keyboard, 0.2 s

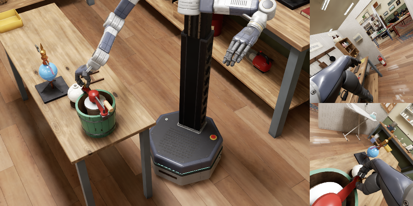R -396 1382 1532, -1 100 -1, -89 0 45, 18, tips 16 30 124, 23 63 125, 7 63 126, -10 40 66, -22 39 59. L 275 967 1197, -30 88 -36, 56 47 69, 96, tips 15 12 123, 21 -106 124, 4 -106 125, -13 -107 122, -28 -104 102. Base. Camera 1606, -2 71 71, 100 2 0

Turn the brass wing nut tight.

R> d1 e12 x2
